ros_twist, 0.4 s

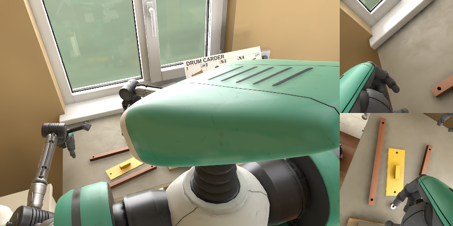R 529 33 985, -15 -54 -83, 26 79 -56, 17, tips 15 25 124, 15 69 125, 6 44 74, -10 40 66, -21 39 60. L 642 308 920, -1 1 -100, -100 -1 0, 17, tips 15 -24 125, 15 -70 125, 6 -43 74, -10 -40 66, -22 -39 60. Base. Camera -217 135 1655, 77 -22 -59, -31 -95 -5

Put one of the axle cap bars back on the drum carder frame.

right_twist: {linear: {x: 0.045, y: -0.017, z: -0.032}, angular: {x: 0.19, y: -0.10, z: -0.46}}
right_gripper: {position: 0.017}
right_thumb: {thumb_x: 0.000, thumb_y: 0.000, thumb_z: 0.000}
right_index: {index_x: 0.000, index_y: 0.000, index_z: 0.000}
right_middle: {middle_x: 0.000, middle_y: 0.000, middle_z: 0.000}
right_ring: {ring_x: 0.000, ring_y: 0.000, ring_z: 0.000}
right_little: {little_x: 0.000, little_y: 0.000, little_z: 0.000}
left_twist: {linear: {x: -0.001, y: -0.019, z: -0.009}, angular: {x: 0.00, y: 0.00, z: 0.02}}
left_gripper: {position: 0.018}
left_thumb: {thumb_x: 0.000, thumb_y: 0.000, thumb_z: 0.000}
left_index: {index_x: 0.000, index_y: 0.000, index_z: 0.000}
left_middle: {middle_x: 0.000, middle_y: 0.000, middle_z: 0.000}
left_ring: {ring_x: 0.000, ring_y: 0.000, ring_z: 0.000}
left_little: {little_x: 0.000, little_y: 0.000, little_z: 0.000}
cmd_vel: {linear: {x: 0.000, y: 0.000}, angular: {z: 0.000}}
